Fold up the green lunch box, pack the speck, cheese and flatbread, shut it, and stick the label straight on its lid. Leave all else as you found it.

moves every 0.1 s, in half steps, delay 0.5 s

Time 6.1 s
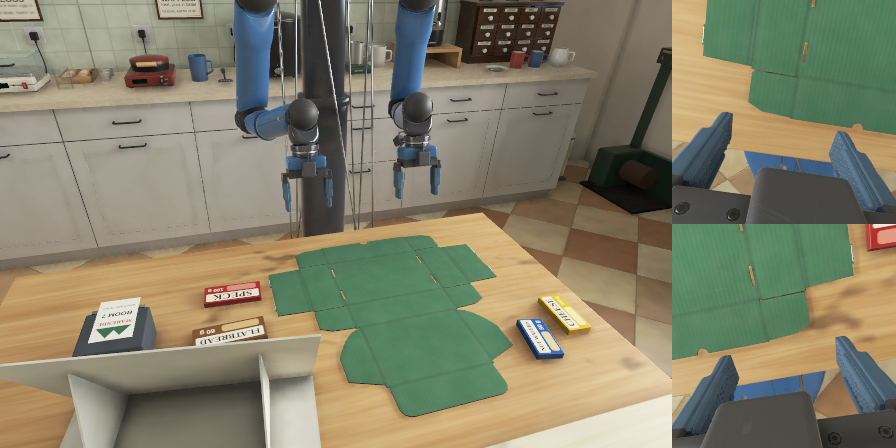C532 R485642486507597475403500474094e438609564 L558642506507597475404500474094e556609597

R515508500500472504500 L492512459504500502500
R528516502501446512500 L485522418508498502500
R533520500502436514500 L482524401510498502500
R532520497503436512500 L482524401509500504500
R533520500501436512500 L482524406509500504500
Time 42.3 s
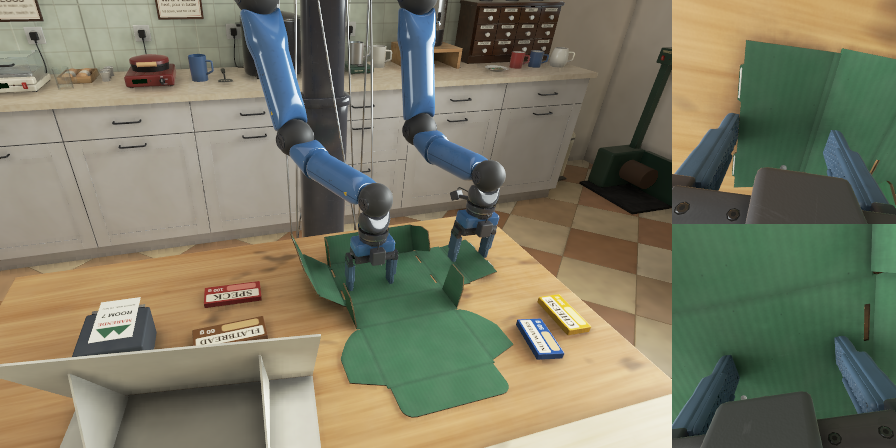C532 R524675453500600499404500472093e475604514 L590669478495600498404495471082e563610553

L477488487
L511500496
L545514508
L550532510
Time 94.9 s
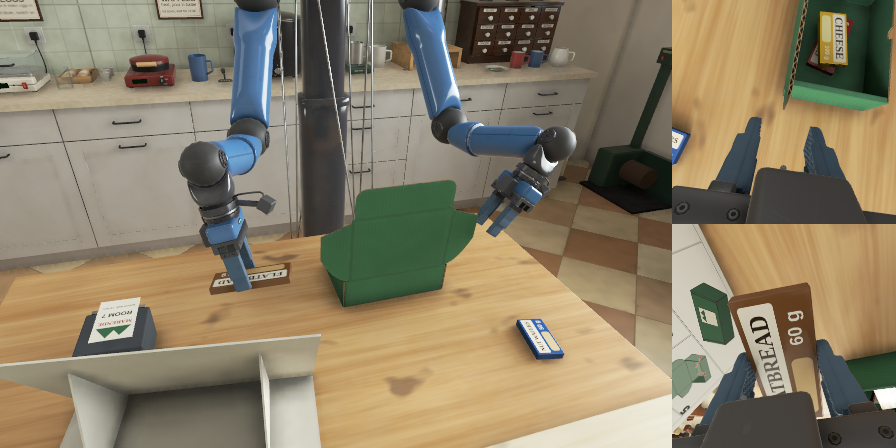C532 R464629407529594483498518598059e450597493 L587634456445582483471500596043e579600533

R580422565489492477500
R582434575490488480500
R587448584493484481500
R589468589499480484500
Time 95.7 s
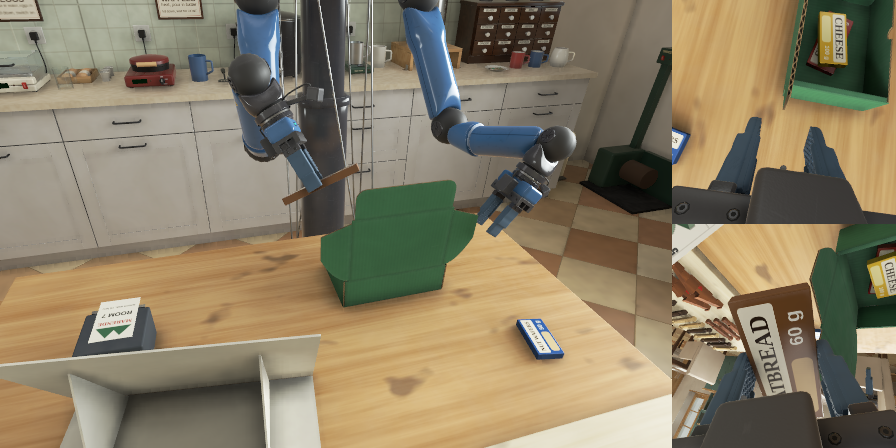C532 R498593431557576468503537593059e457604506 L587634456445582483471500596043e579600533

R559596554529494518500
R545612536528500526500
R532620521522508532500
R521622512516512536500
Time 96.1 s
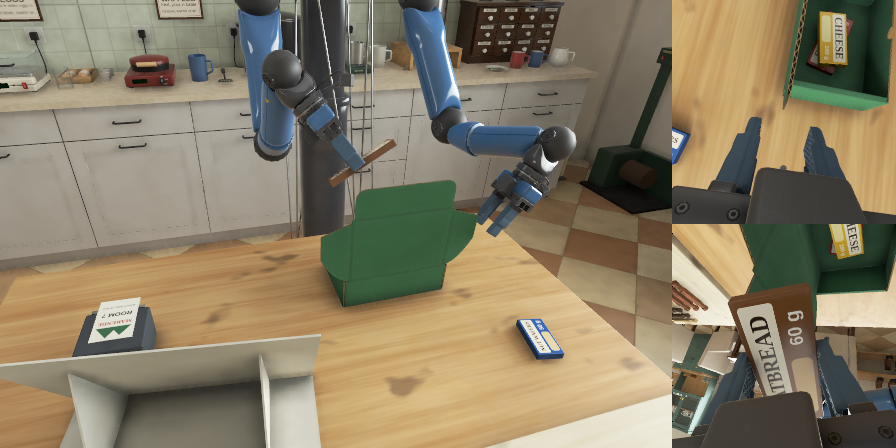C532 R517596450564575483490530595059e461607515 L587634456445582483471500596043e579600533

R515622507510512540500
R507622503504512544500
R502620501500510544500
R497606501496506533500
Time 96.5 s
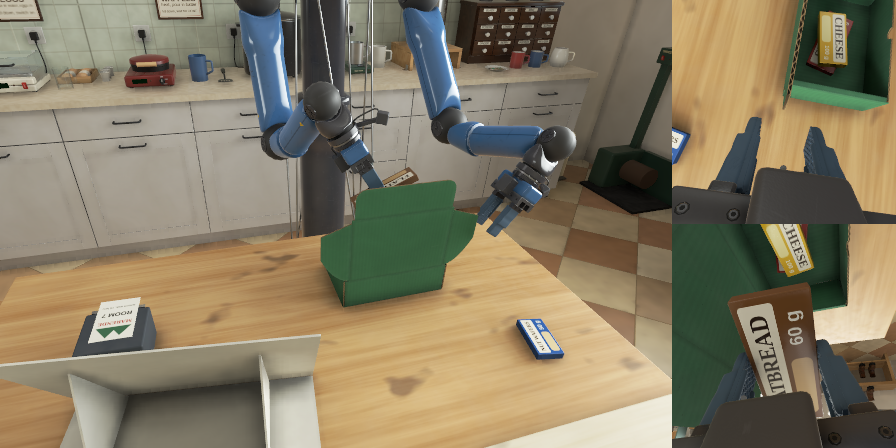C532 R528620459549587500487507599059e465608519 L587634456445582483471500596043e579600533

R496588500496502518500
R496568500497502507500
R498550499
R500528500
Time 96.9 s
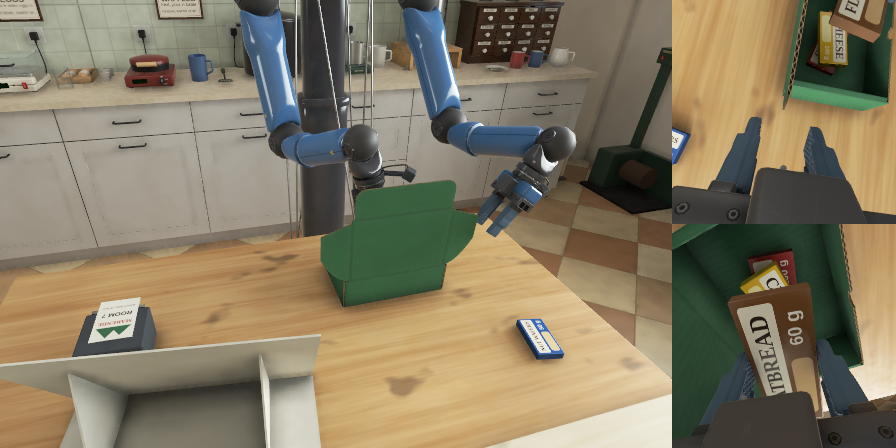C532 R530645460523597503494499600059e469608520 L587634456445582483471500596043e579600533

R500510500
hold
hold
R499498502500500500515
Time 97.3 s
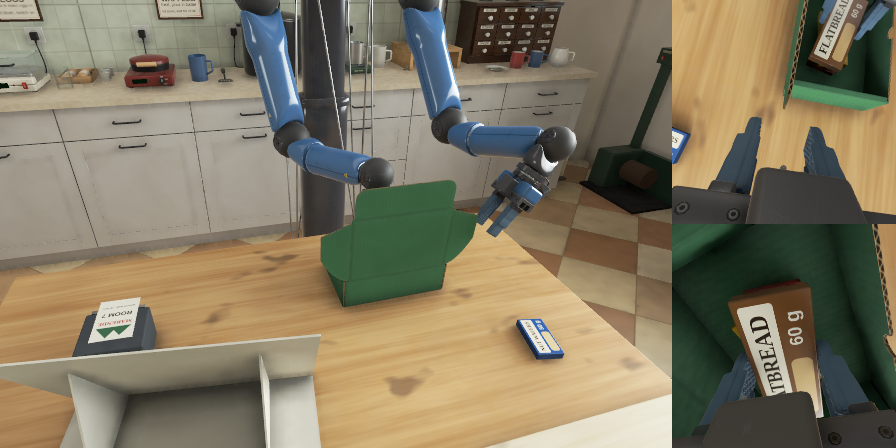C532 R530663460509600500497500600059e472607520 L588634456445582483471500596043e579600533

hold
hold
hold
hold
hold
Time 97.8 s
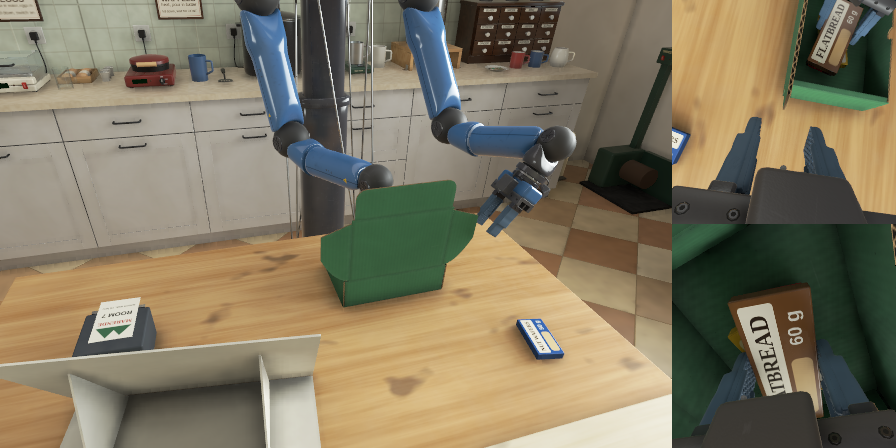C532 R530666460510600500497500600059e472607520 L588634456445582483471500596043e579600533

R500498500
R500468500
R500428500
R495428502501484498500
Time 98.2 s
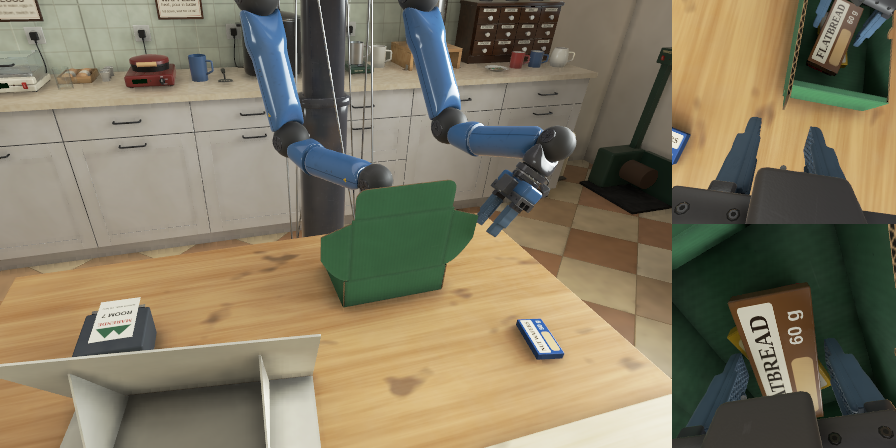C532 R530666460510600500497500600074e472607520 L588634456445582483471500596043e579600533

R485454504503462495500
R477474507502448492500
R472484507502444492500
R469490505500442491500
R468490503498440490500
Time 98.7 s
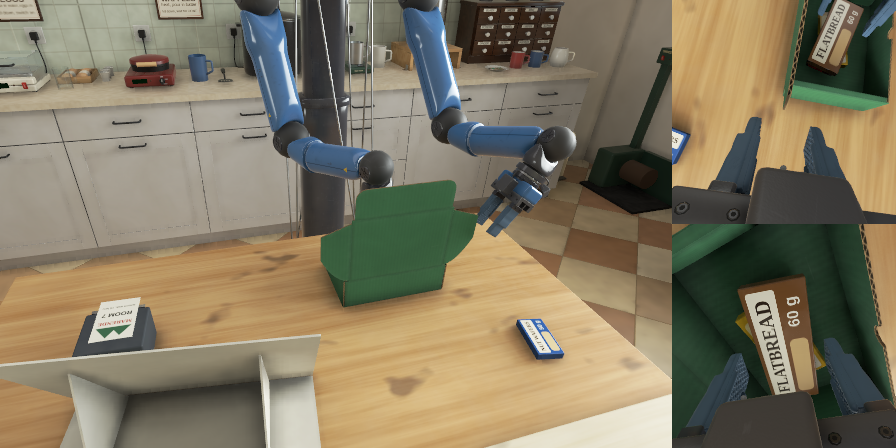C532 R529654460511599501492500600074e472607520 L587634456445582483471500596043e579600533

R467490500496442489500
R467490496496442489500
R463490490493442490500
R464488483490442489500
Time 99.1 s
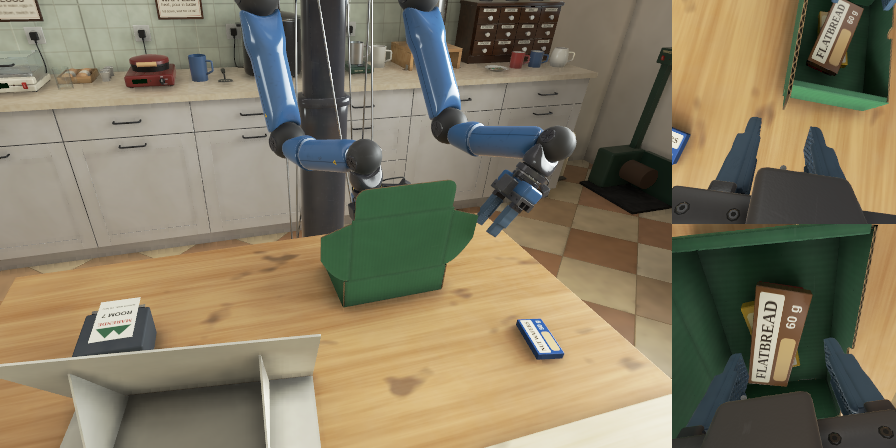C532 R523650461516599506452502588074e468608521 L587634456445582483471500596043e579600533

R464488479488442488500
R462488473486442487468
R461488469484444486500
R463488465483444485500
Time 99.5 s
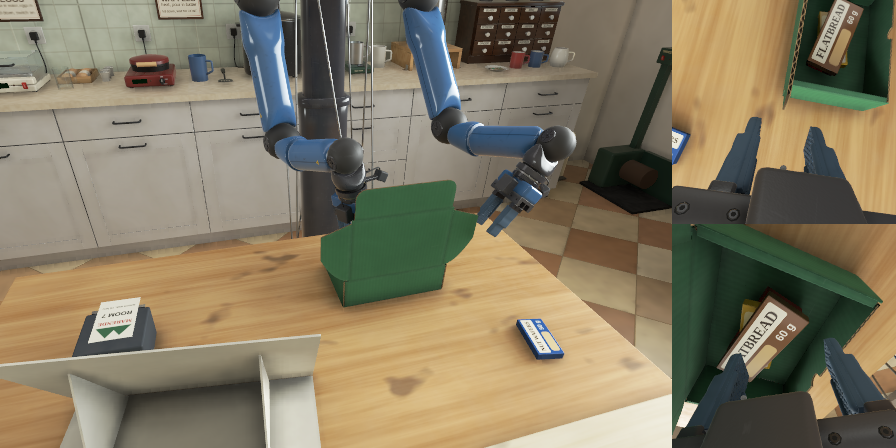C532 R516648460520597511419510558074e465609521 L588634456445582483471500596043e579600533

R464488464482444487500
R465488462481446489500
R466488460479446488500
R467488461479444488500
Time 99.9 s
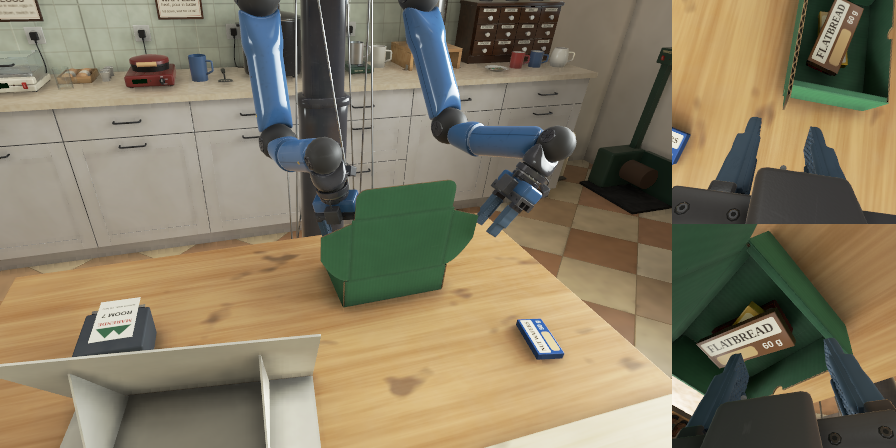C532 R507645455525596510404523516074e462609520 L587634456445582483471500596043e579600533

R470488464479444488500
R473488463479446488500
R477490465479446488500
R480490467480444486500
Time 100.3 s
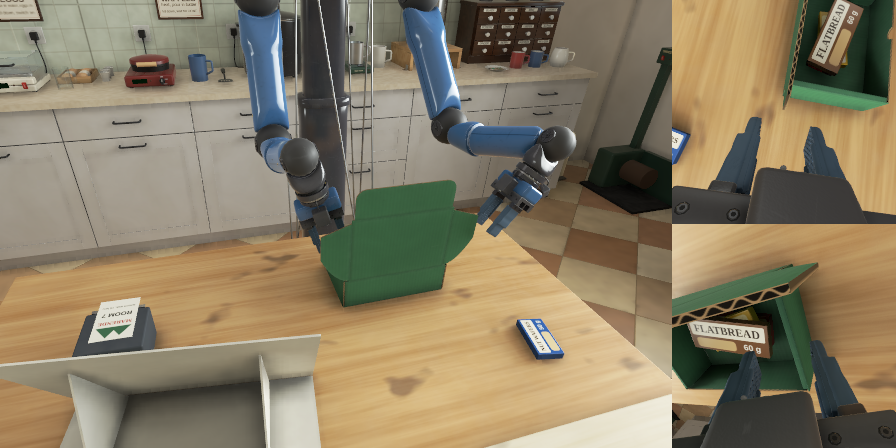C532 R499643446531595508410532471042e460608516 L587634456445582483471500596043e579600533

R486490469480446486500
R489490471478446485500
R492490474479446484500
R494488475480448482500
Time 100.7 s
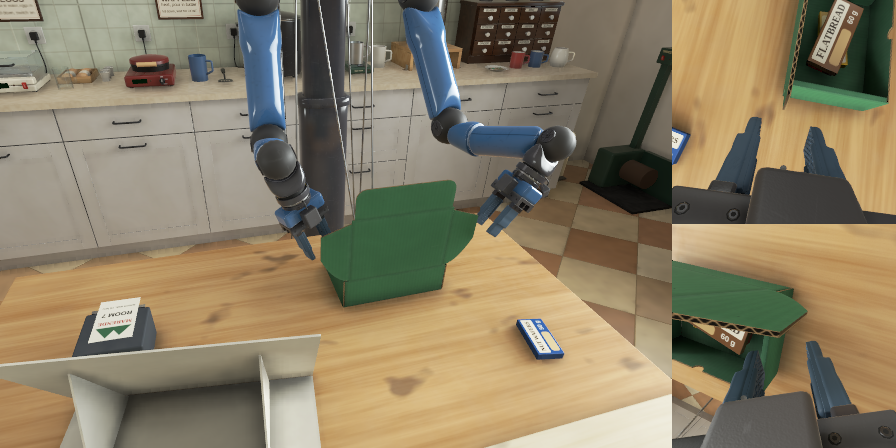C532 R493640438536593507433531432042e458606510 L587634456445582483471500596043e579600533

R495488478478448481500
R496488480478448481500
R497486483478448481500
R496484485478448481500
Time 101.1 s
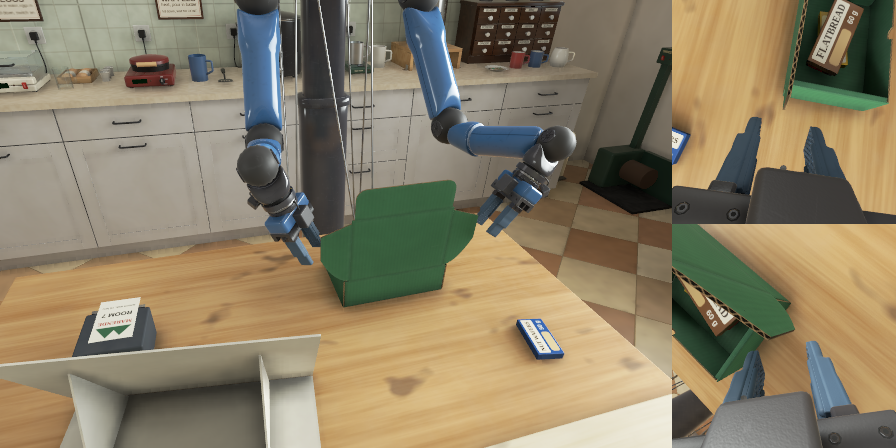C532 R490638432544589509471524407042e456603504 L587634456445582483471500596043e579600533

R496488489483464485500
hold
hold
R501500503500500500500
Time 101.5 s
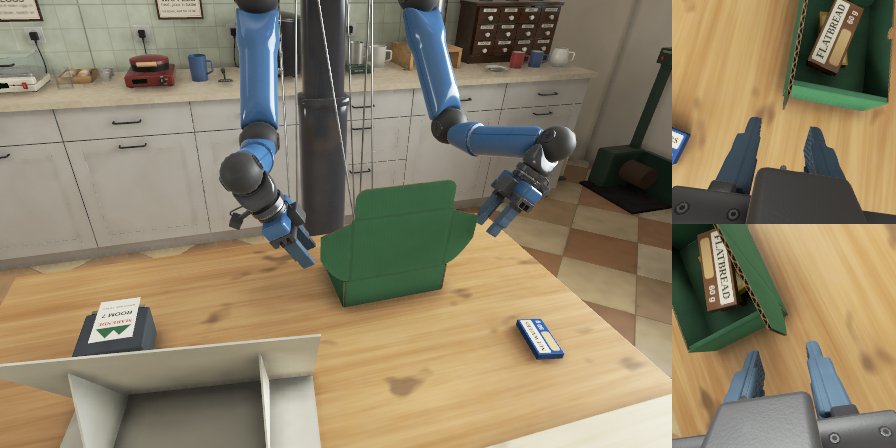C532 R489636427552584514513509401042e454600497 L587634456445582483471500596043e579600533

hold
R500496500 L500496500
R500486500e501486498 L500486500e501486498
R500470500e500468500 L500470500e500468500
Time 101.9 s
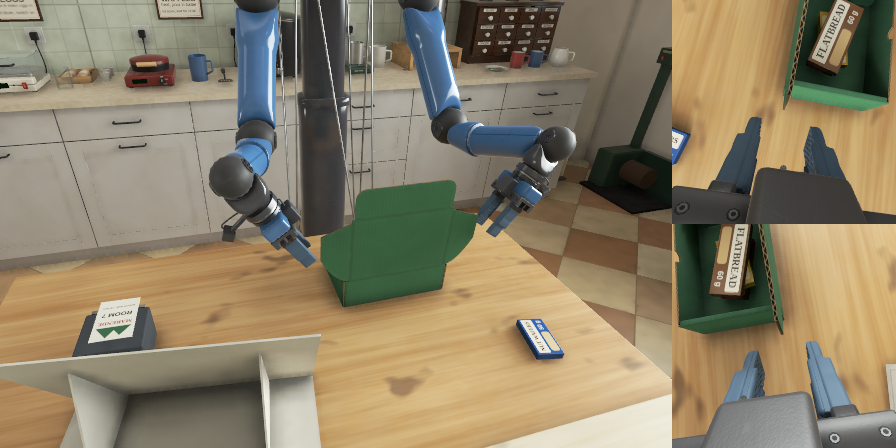C532 R489634426555582516529500404042e453598495 L587634456445582483471500596043e579600533

R499458502e500458500 L500460500e500458500
R499460502e500458500 L499460502e500458500
R499470502e500468500 L499468502e500468500
R500484500e500484500 L500486500e500484500
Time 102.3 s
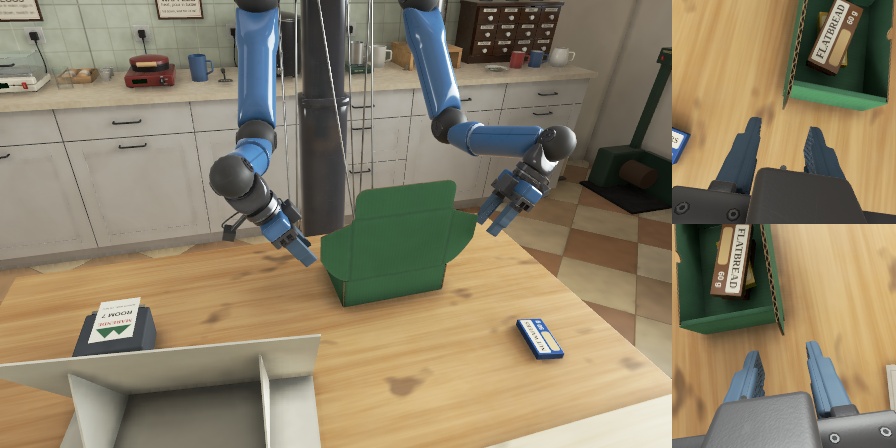C532 R489633426555582517529500404042e453597495 L587633456445582483471500596043e579599533

L500498500
hold
hold
hold
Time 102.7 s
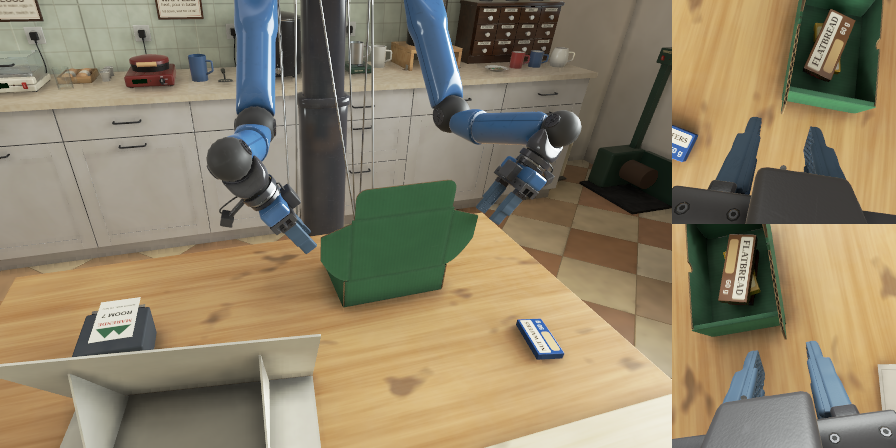C532 R489624426555582516529500404042e453589495 L587624456445582483471500596043e579590533

R513506506500500500496 L486504496500500500495
R525514512 L473510492
R529516513 L467514491500502500500
R530514512 L468514492
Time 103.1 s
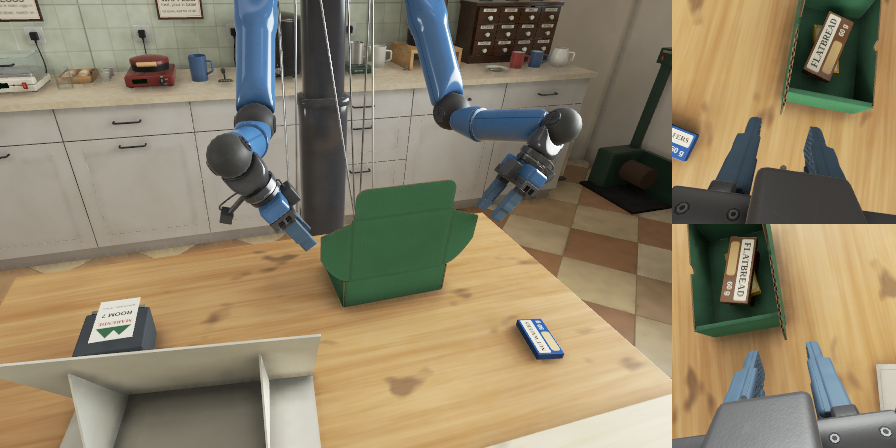C532 R489624426555582516529500404042e453588495 L587625456445582483471500596043e579590533

R530516512501500498500 L468516492
R528516511501500498462 L470514493500500500462
R516508508 L482508496
hold
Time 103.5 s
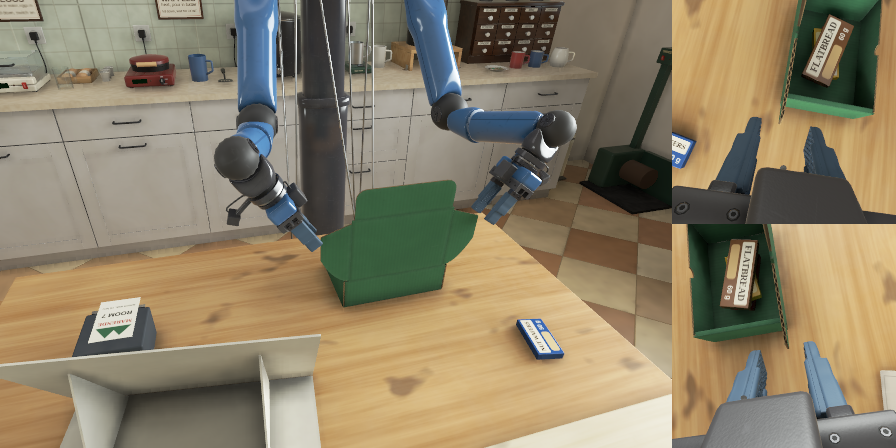C532 R493627428555582516529500404038e455589497 L583626454445582484471500596043e577591533

L500498500
hold
hold
R500500500500502500500 L500498500500498500500
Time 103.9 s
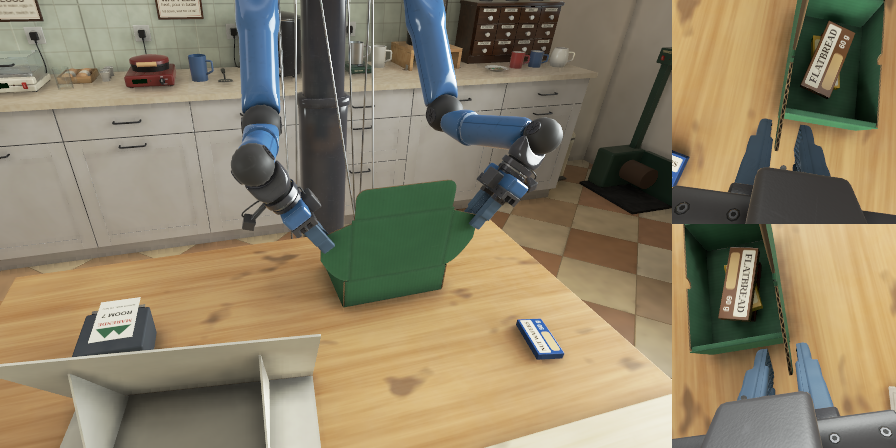C532 R499630430555582517529500404010e457590499 L577629453445582484472500596010e574591534

R500500504500512500500 L498498504500488500500
R498500510500524500500 L496498509500476500500
R497500516500536500500 L491498516500464500500
R499500522500546500500 L489500519500454500500
R500500524500552500500 L486500520500450500500
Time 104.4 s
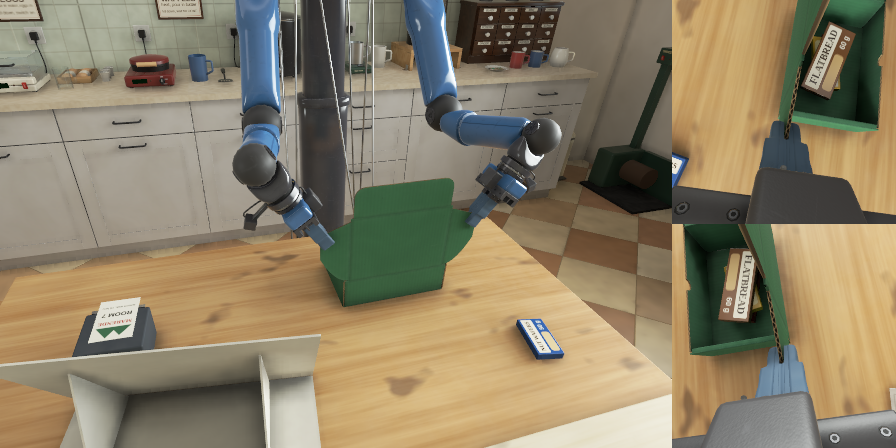C532 R499629430555582517529500404002e457590499 L577629453445582483471500596002e574592534

R502500525500554500500 L484500519500448500500
R504500524498554499500 L482500516500446500500
R506502525496554498500 L479500517497446501500
R508502526496552498500 L477502516496446500500
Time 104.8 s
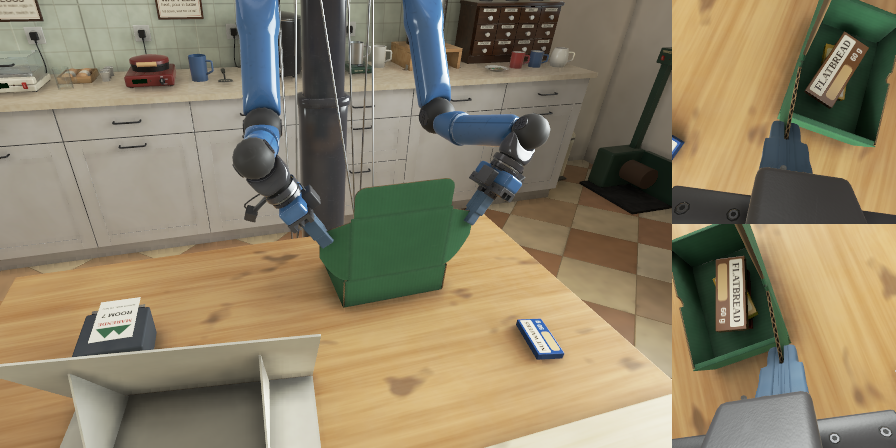C532 R498629432558582502503500400002e455596510 L576629456452582469447501585002e569597544

R510502527496552498500 L476502513496446500500
R512504526495554497500 L476502513496448500500
R513506524494552495500 L474504512493448501500
R516506523494552495500 L475506511490446502500
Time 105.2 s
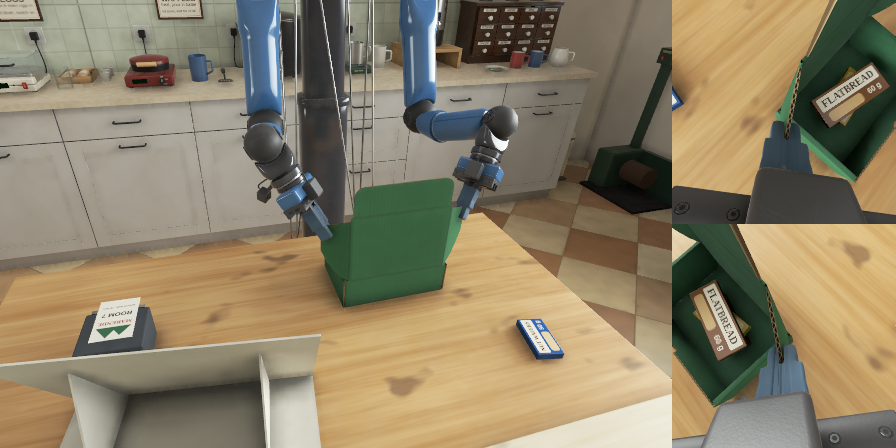C532 R499629438554581477461499408002e454601528 L572629460468581451417501556002e561601560

R516506523494552493500 L474506508490448502500
R515508520493550492500 L474508508489450504500
R515510520491548491500 L474508508488452503500
R515512520488544488500 L476512509483456503500
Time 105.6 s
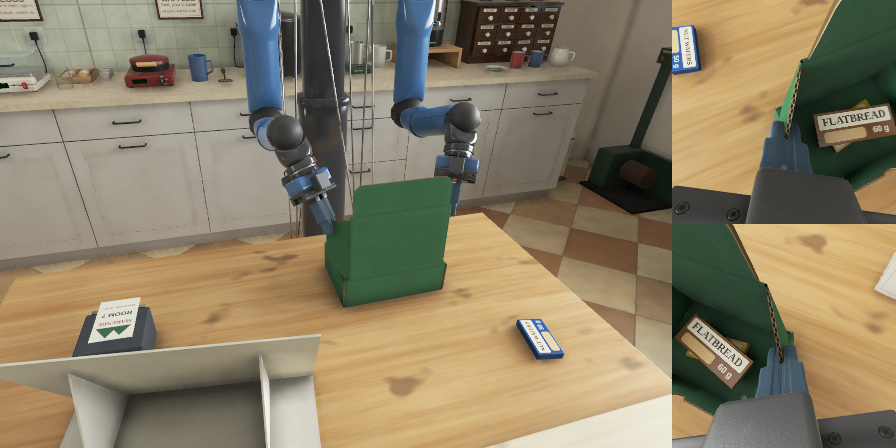C532 R501630443541578453427497432002e451603544 L567630463492578438402503517002e555603575

R510514522483538485500 L479514512477462503500
R504520524476528485500 L484518517471472500500
R497524525472516485500 L487524523469484497500
R492528527466504489500 L492528527465496490500
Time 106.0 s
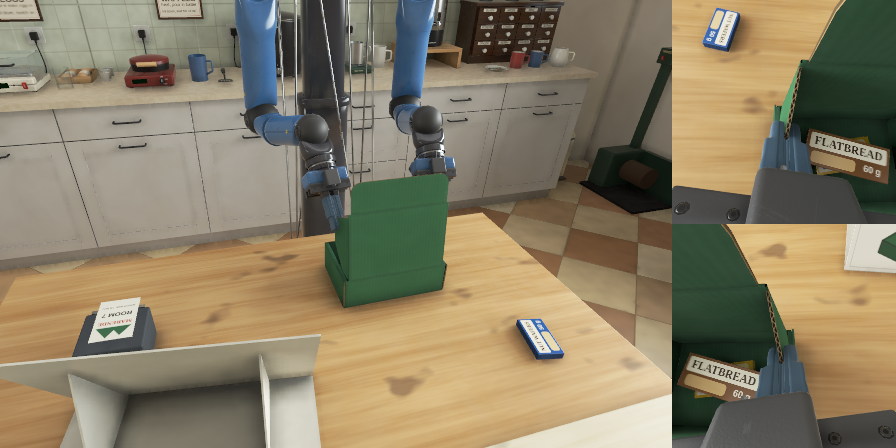C532 R505631448523572435406499466002e447602551 L562631465517572433403502477002e556602583

R488532525462498491500 L496532529462504487500
R488532521464494492500 L497532525465508484500
R488532516465492495500 L500532520468508483500
R490532513467492496500 L501530516470506484500
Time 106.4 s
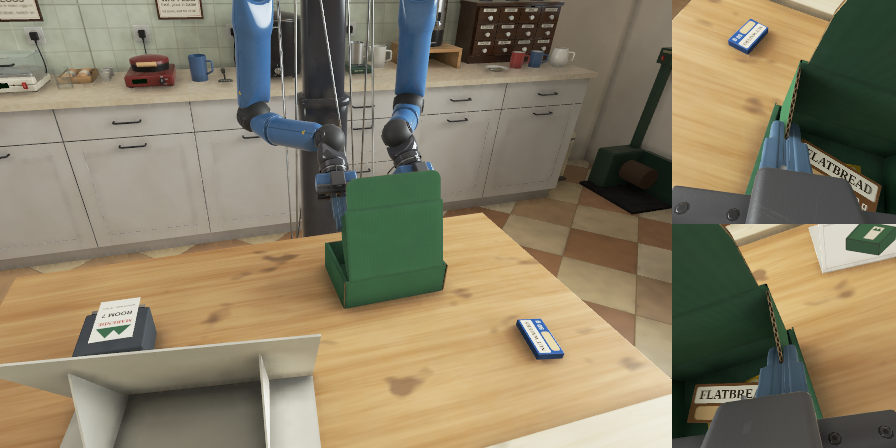C532 R506635453515556418401506486002e439601555 L558635468533556424410495457002e560601590

R491532511469494497500 L502530514472506485500
R494522508477496498500 L500522509480504491500
R497510503 L498508504491502496500
hold
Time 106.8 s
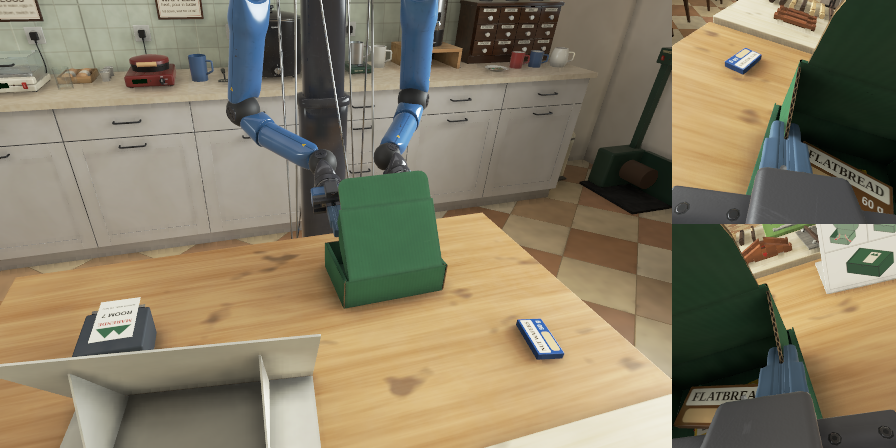C532 R504642458522529407402506479002e432599559 L557642473533529410407494464002e564599597

hold
L500498500500500500526
hold
hold
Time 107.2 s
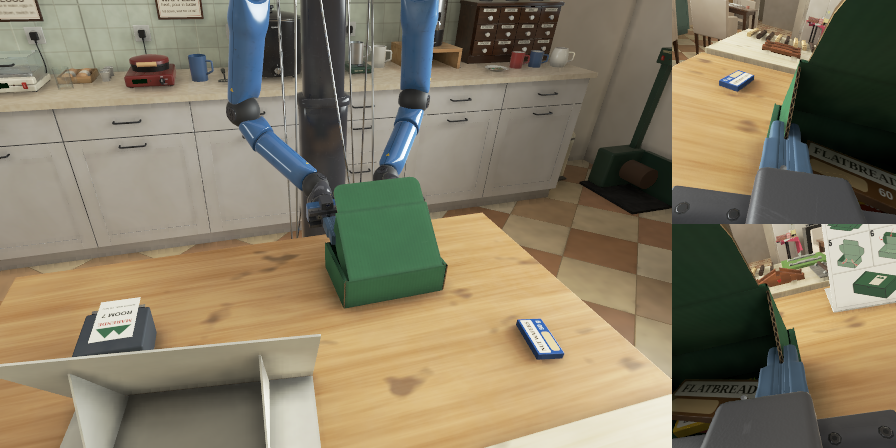C532 R503647460526512404403504474002e433600558 L557647476531512406405496468002e564599595

hold
hold
hold
L499500506500500500540
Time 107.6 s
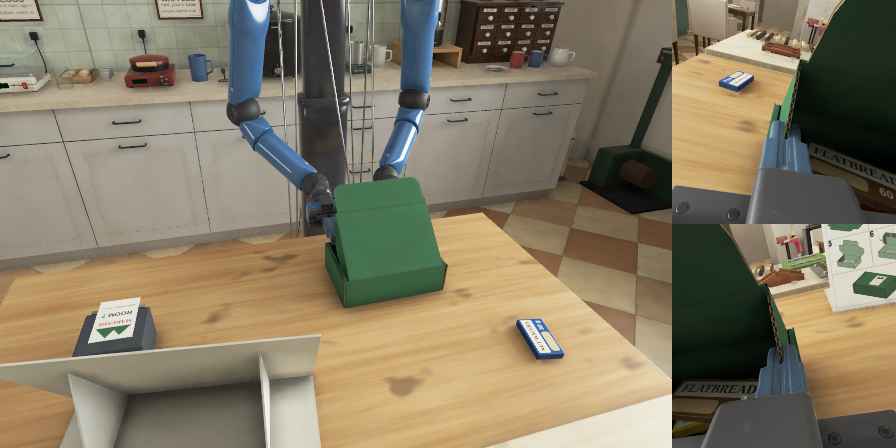C532 R503647460526512404403504474002e433600558 L557647476531512406405497468002e564600595

R500500500 L497492540501500498540
L502482572502498492528
L525460565508488473500
L551438541514478456500
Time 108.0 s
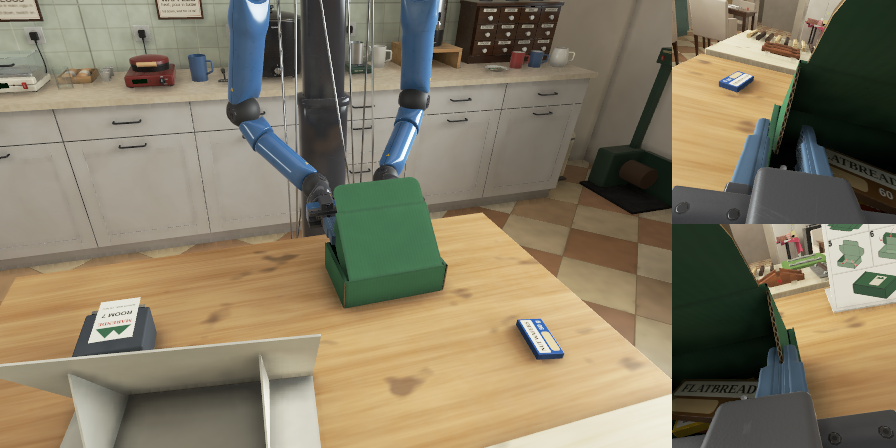C532 R503647460526512404403504474002e433600558 L557647476531512406405497468028e564599595

L563426527516472450500
L563420520520466452500
L558416518526464457500
L551414515533462462500
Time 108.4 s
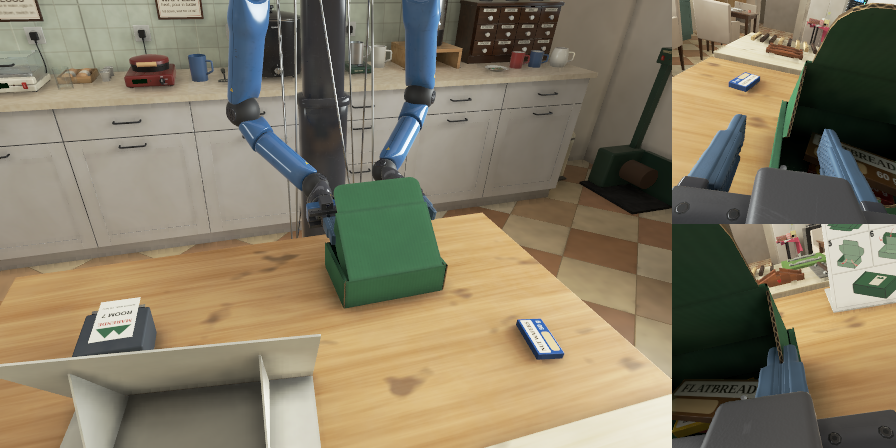C532 R503647460526512404403504474002e433600558 L559642487536511407407507464070e572596603

L537418506539464472500
L518426495546470482500
L493440477552482493500
L468456459555494505500
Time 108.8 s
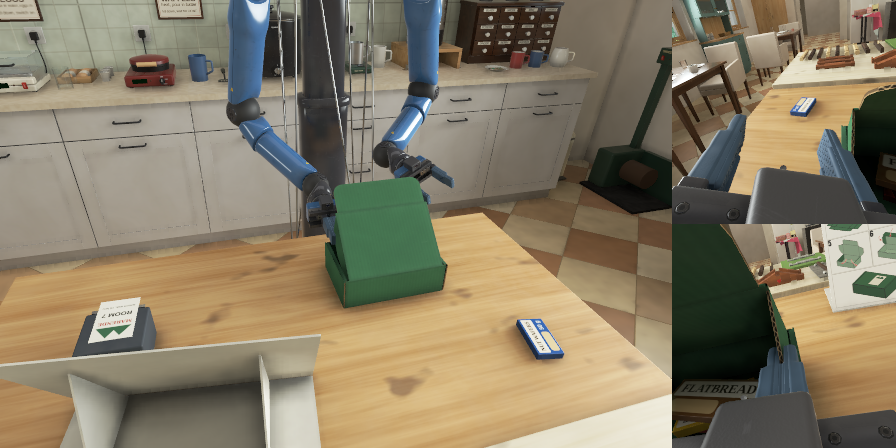C532 R503647460526512404403504474002e433600558 L573625492560508420426545449070e573595606

L449476448556508513500
L435490446555522514500
L428500447551532513500
L424506450549538514500
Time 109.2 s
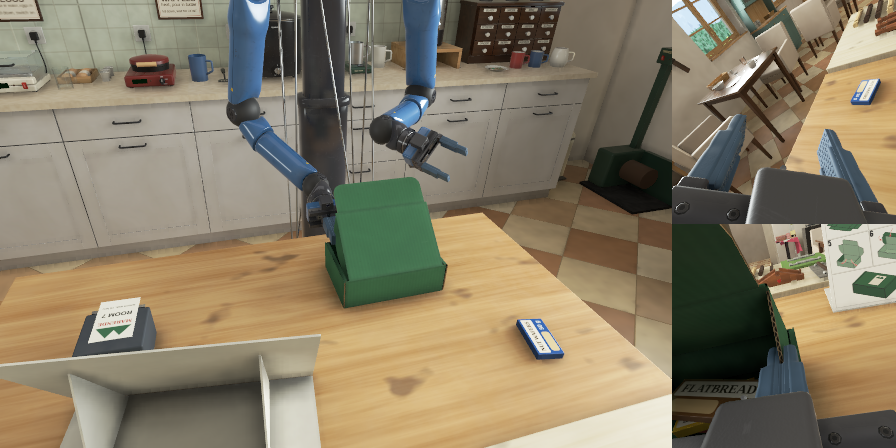C532 R503647460526512404403504475002e433600558 L577609491577522440445572456070e568598598

L424508454545542512500
L424508459541544510500
L426510464540546509500
L429510467538550509500
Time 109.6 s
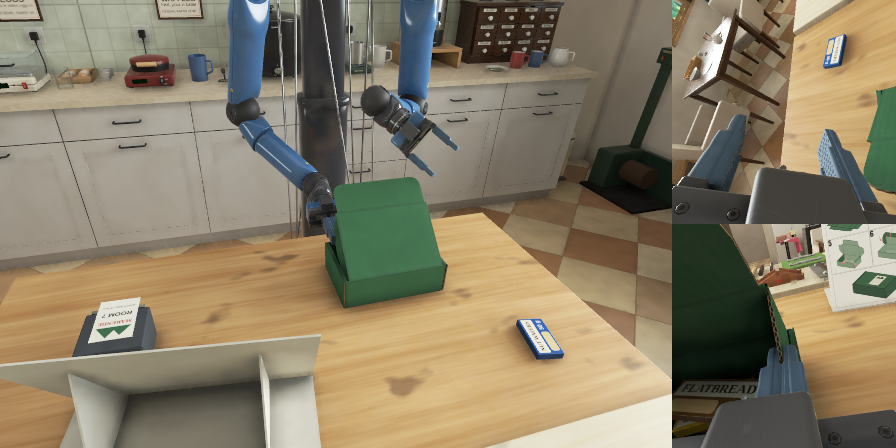C532 R503647460526512404403504474002e433600558 L563606480565552445436577497070e558602579

L433510473534552507500
L436512477532552506500
L440512483532554506500
L447516486530550507500
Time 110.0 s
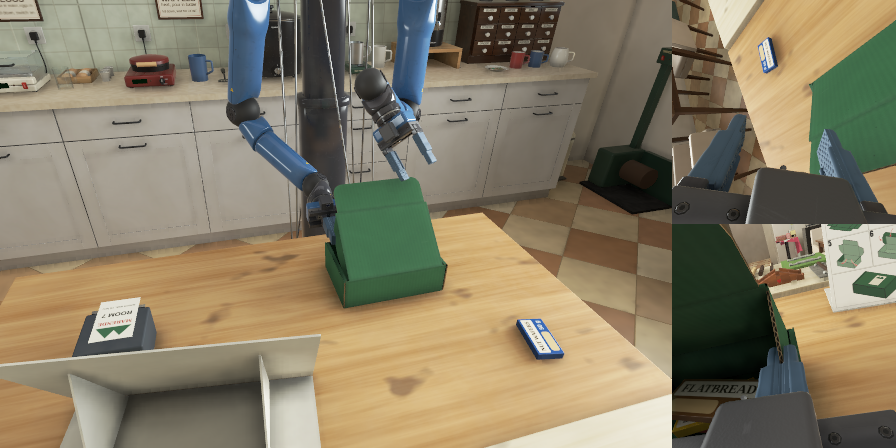C532 R503647460526512404403504474002e433600558 L548608472545572448436567537070e553602568

L466532493520534505500
L485548500510516502500
L494544508504506502500
L496532514
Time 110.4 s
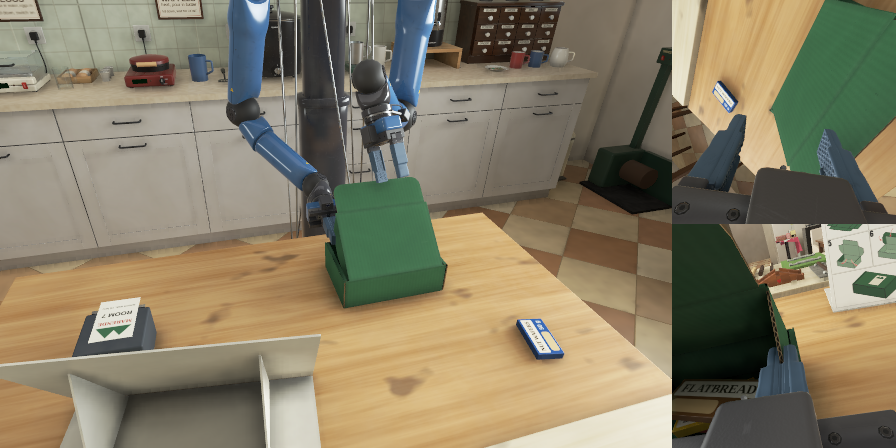C532 R503647460526512404403504474002e433600558 L531611466520589458460546579070e547600553

L496530514
L498534510
L499536506
L500536500
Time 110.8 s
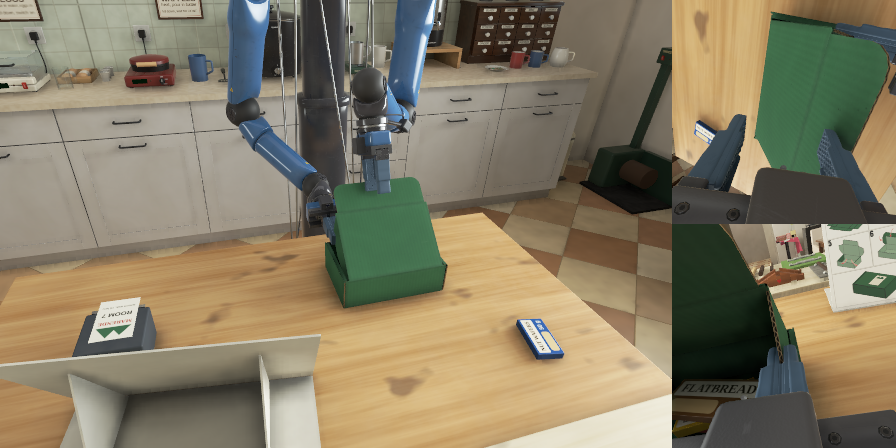C532 R503647460526512404403504474002e433600558 L526619466511593465474537589070e547600553

L503534495
L504530491
L505524489
R501500498500500500500 L505518489
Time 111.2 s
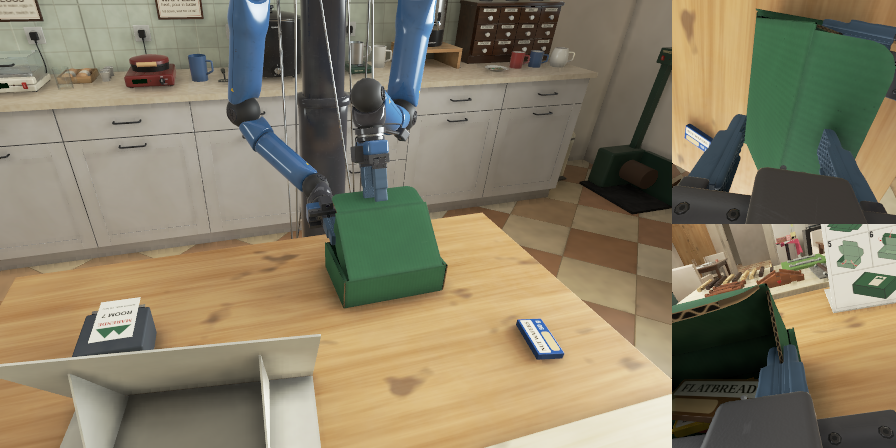C532 R503647460526512404403504475002e433600558 L525625468511593465474537589069e548601556

L501502498
L498486508
L498478510
L498478508
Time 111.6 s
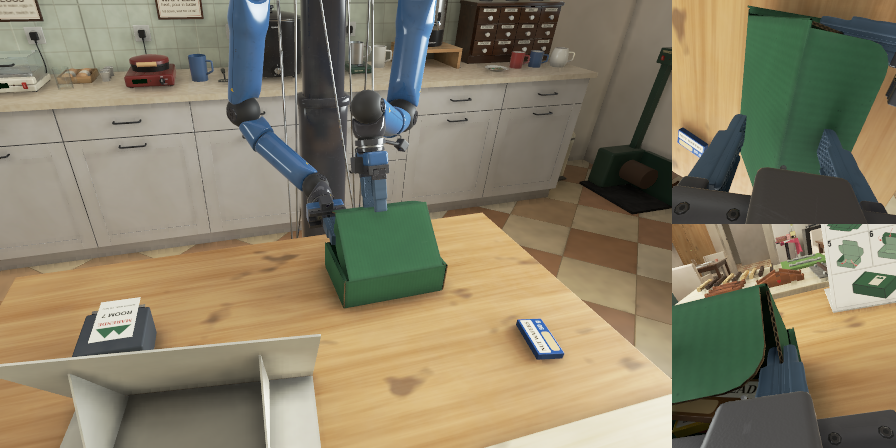C532 R503647460526512404403504475002e433600558 L525630467510593465474536589070e549601557

L499486506
L501494503
hold
hold
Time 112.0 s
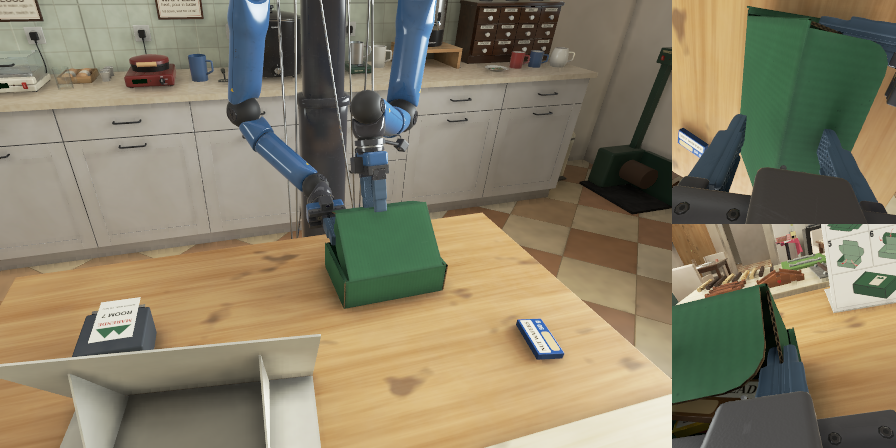C532 R503647460526512404403504474002e433600558 L525628468511593465474537589070e548601557

R500498500500500500526
hold
hold
hold
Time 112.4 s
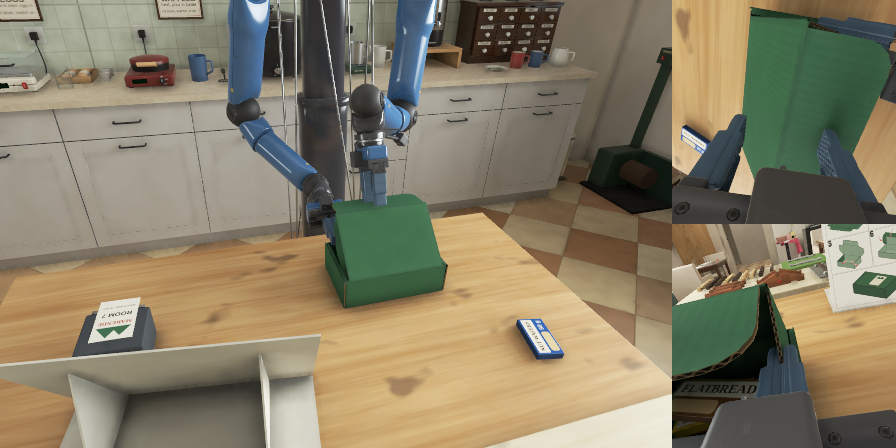C532 R503647460526512404403504474002e433600558 L525626468511593465474537589070e548601557

hold
R500500500
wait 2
R487498518 L501504503
R466494550501502503500 L498512508
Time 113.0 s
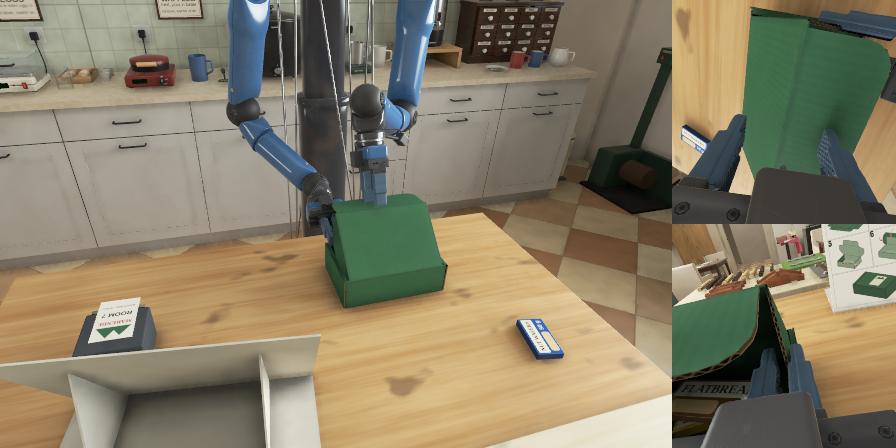C532 R503647460526512404403504474027e433600558 L525626468511593465474537589070e548601557

R437496541509512509500 L497516512
R409504493520528518500 L496518514
R405512454529536522500 L498514510
R420516439535538514500 L500508504
R440516430535536505500
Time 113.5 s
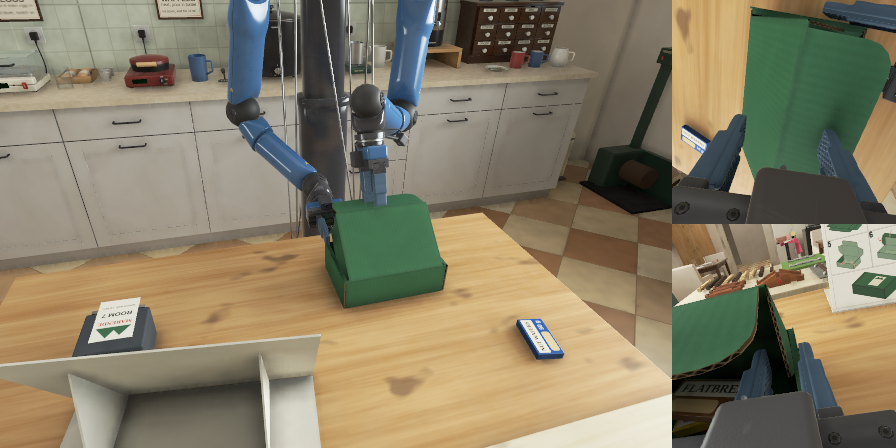C532 R501647463526512404403504475028e428598560 L525627469511593465473537589070e549601558

R457516425536528499500
R476516423537518495472
R495512421536508493500
R520512419536496493500
